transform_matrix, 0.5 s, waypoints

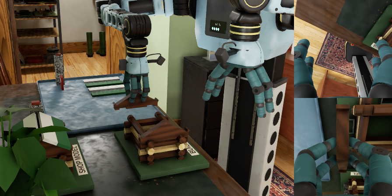R 422 -131 136, 0 -1 -100, 45 89 -1, 14, tips 19 -15 130, 19 15 131, -19 14 130, -19 -16 130. L 508 264 254, 0 0 -100, 0 -100 0, 112, tips 19 66 131, 19 -66 131, -19 -66 131, -19 66 131. Base. Camera 1165 617 527, -68 -64 -35, -69 72 1
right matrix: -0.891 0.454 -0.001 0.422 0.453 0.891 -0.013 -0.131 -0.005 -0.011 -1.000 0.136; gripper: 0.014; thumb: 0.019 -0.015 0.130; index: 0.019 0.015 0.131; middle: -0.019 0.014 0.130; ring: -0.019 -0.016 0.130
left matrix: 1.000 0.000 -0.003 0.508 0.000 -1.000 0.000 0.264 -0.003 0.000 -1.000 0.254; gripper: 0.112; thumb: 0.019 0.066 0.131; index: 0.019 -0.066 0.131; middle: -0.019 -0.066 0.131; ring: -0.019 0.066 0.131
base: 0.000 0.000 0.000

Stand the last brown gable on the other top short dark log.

right matrix: -0.892 0.453 0.003 0.427 0.453 0.892 -0.002 -0.077 -0.003 -0.001 -1.000 0.129; gripper: 0.000; thumb: 0.019 -0.001 0.124; index: 0.019 -0.007 0.121; middle: -0.019 -0.006 0.121; ring: -0.019 0.004 0.121
